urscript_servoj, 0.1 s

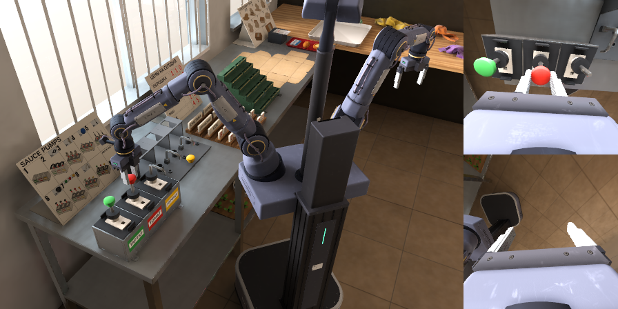R joints 42 -6 -20 87 -11 80 -62, 181 -566 377, 0 0 -100, 0 -100 0, 110. L joints 85 14 -3 84 0 62 -43, 81 665 240, 0 0 -100, 70 -71 0, 37. Torso joints 579. Base. Camera -1102 655 1232, 75 -24 -62, -30 -95 0
servoj([0.7294, -0.0968, -0.3475, 1.5256, -0.1983, 1.3992, -1.0769]) # right
rq_move(0) # right
servoj([1.4790, 0.2408, -0.0491, 1.4734, -0.0023, 1.0758, -0.7420]) # left
rq_move(169) # left
set_torso([0.579])
set_base([0.000, 0.000, 0.0000])

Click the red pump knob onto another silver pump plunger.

servoj([1.4779, 0.2596, -0.0509, 1.4870, -0.0009, 1.0435, -0.7426]) # left
rq_move(198) # left
set_base([0.000, 0.000, -0.0001])
